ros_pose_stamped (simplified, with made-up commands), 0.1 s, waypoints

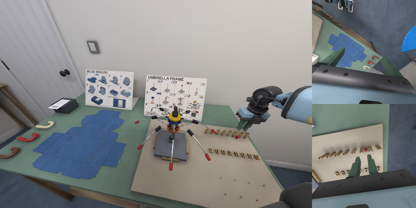R 458 -554 924, 1 0 -100, -31 -95 -1, 21. L 371 466 1292, 0 0 -100, 0 100 0, 110. Base. Head -12 36. Camera 186 -19 1358, 79 -17 -59, -21 -98 0
right_pose: {position: {x: 0.4584, y: -0.5538, z: 0.9238}, orientation: {x: -0.988, y: 0.156, z: -0.005, w: 0.003}}
right_gripper: {position: 0.0211}
left_pose: {position: {x: 0.3708, y: 0.4658, z: 1.2920}, orientation: {x: 0.001, y: -1.000, z: 0.001, w: 0.000}}
left_gripper: {position: 0.1100}
base: {forward: 0.0000, left: 0.0000, turn_left: 0.000}
head: {pan: -0.213, tilt: 0.626}

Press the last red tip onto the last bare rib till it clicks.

right_pose: {position: {x: 0.4554, y: -0.5595, z: 0.9082}, orientation: {x: -0.982, y: 0.187, z: -0.001, w: 0.003}}
left_pose: {position: {x: 0.3707, y: 0.4660, z: 1.2914}, orientation: {x: -0.001, y: -1.000, z: 0.002, w: -0.001}}
base: {forward: 0.0001, left: -0.0002, turn_left: -0.001}
head: {pan: -0.209, tilt: 0.623}
